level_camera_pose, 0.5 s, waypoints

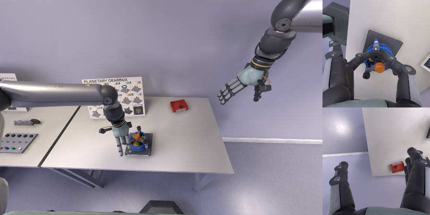R 337 351 385, 0 100 0, -100 0 2, 126, tips 0 -75 145, 23 74 147, 0 74 147, -23 74 147. L -199 603 331, 0 100 0, -23 0 97, 19, tips 0 20 144, 23 -84 143, 0 -17 146, -23 -78 145. Base. Camera 748, 0 73 68, 100 0 0
R584588346500600500400500502126t500500500i500500500m500500500r500500500 L450651333500600500477500597019t500500500i500500500m500500500r500500500 B500500500

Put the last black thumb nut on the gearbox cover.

L451652333500600500477500597005t500494497i500496497m500511497
